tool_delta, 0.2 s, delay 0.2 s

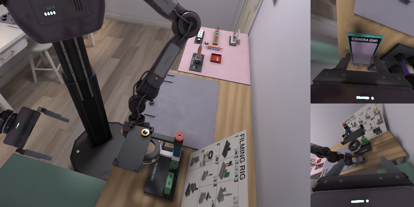R -290 542 324, 86 50 -7, -30 39 -87, 110. L -61 796 429, -1 87 -50, 100 0 -3, 70. Base. Camera 833, 2 75 66, 100 -3 0

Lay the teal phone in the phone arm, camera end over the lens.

R500499499500500500500 L528457426502500503487 B500500500
